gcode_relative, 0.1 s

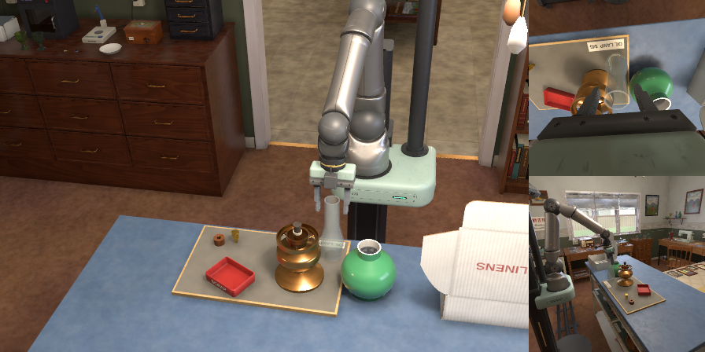R 443 -51 186, 14 0 -99, 1 100 0, 62. Camera 1695 131 1184, -79 -22 -58, -23 97 -7

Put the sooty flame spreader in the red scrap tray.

G91 G1 X0.0 Y0.0 Z4.0
